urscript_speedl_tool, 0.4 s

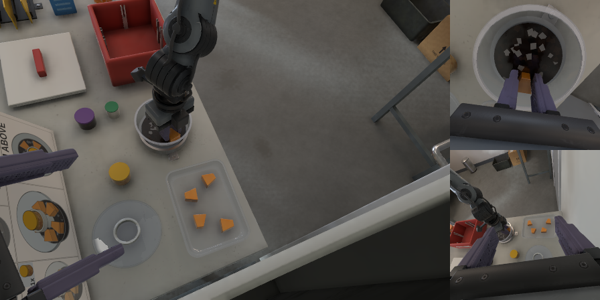R -90 304 82, 65 55 52, 53 17 -83, 94. L -30 647 372, 0 100 0, 75 0 66, 25. Camera 1497, 14 88 45, 99 -16 0

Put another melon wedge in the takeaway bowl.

speedl(in_tool([0.000, 0.000, 0.000, 0.00, 0.00, 0.00]), a=5) # right
rq_move(0) # right
speedl(in_tool([0.000, 0.000, -0.022, 0.00, 0.00, 0.00]), a=5) # left
rq_move(148) # left
